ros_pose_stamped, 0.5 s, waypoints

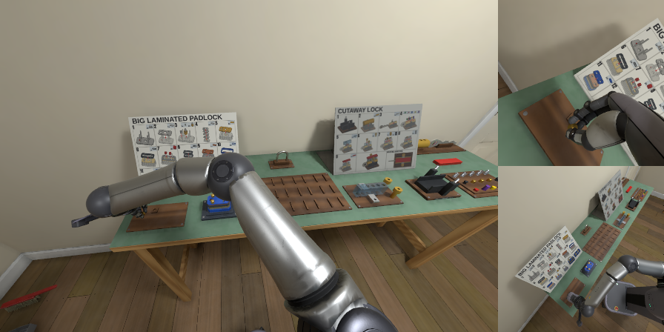R 590 80 65, 1 0 -100, 96 -28 1, 4, tips 13 30 105, 21 46 105, 5 48 106, -8 34 50. Base. Head -32 40. Camera 124 -45 542, 65 -41 -64, -53 -85 0
pose: {position: {x: 0.5901, y: 0.0797, z: 0.0651}, orientation: {x: 0.801, y: 0.598, z: 0.004, w: 0.002}}
gripper: {position: 0.0045}
thumb: {thumb_x: 0.0129, thumb_y: 0.0299, thumb_z: 0.1045}
index: {index_x: 0.0206, index_y: 0.0464, index_z: 0.1053}
middle: {middle_x: 0.0054, middle_y: 0.0475, middle_z: 0.1058}
ring: {ring_x: -0.0082, ring_y: 0.0341, ring_z: 0.0499}
base: {forward: 0.0000, left: 0.0000, turn_left: 0.000}
head: {pan: -0.559, tilt: 0.697}

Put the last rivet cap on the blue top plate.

pose: {position: {x: 0.5380, y: -0.0411, z: 0.0951}, orientation: {x: 0.827, y: 0.562, z: 0.003, w: 0.001}}
gripper: {position: 0.0000}
thumb: {thumb_x: 0.0135, thumb_y: 0.0391, thumb_z: 0.1015}
index: {index_x: 0.0193, index_y: 0.0418, index_z: 0.1040}
middle: {middle_x: 0.0052, middle_y: 0.0420, middle_z: 0.1032}
ring: {ring_x: -0.0082, ring_y: 0.0351, ring_z: 0.0480}
base: {forward: 0.0002, left: 0.0002, turn_left: 0.001}
head: {pan: -0.556, tilt: 0.697}
